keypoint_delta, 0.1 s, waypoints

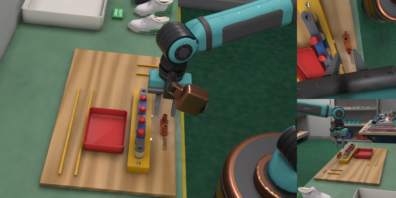R 137 887 1038, 0 100 -1, 100 0 -4, 34. Camera 972, 6 63 77, 99 -10 0

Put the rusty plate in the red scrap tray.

R505525507501501500501500501
